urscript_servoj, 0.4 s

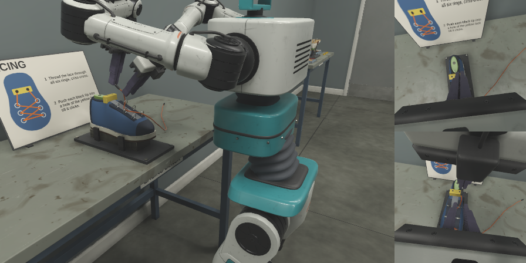R joints 111 0 -101 108 -116 89 -67, 473 61 1049, 71 -1 -70, -2 -100 0, 20. L joints 106 22 -89 92 84 -88 -110, 544 61 1077, 37 0 -93, -2 -100 0, 2. Torso joints 377. Base. Camera -227 812 1301, 46 -81 -37, -86 -50 1
servoj([1.9447, -0.0038, -1.7658, 1.8923, -2.0259, 1.5468, -1.1760]) # right
rq_move(215) # right
servoj([1.8416, 0.3810, -1.5554, 1.6120, 1.4682, -1.5446, -1.9273]) # left
rq_move(251) # left
set_torso([0.377])
set_base([0.000, 0.000, 0.0000])

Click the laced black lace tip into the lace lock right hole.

servoj([1.9587, 0.0247, -1.7446, 1.8107, -1.9925, 1.5094, -1.2844]) # right
servoj([1.8263, 0.2754, -1.5466, 1.2970, 1.6724, -1.6606, -2.1323]) # left
rq_move(255) # left
set_torso([0.376])
set_base([0.000, 0.000, -0.0003])
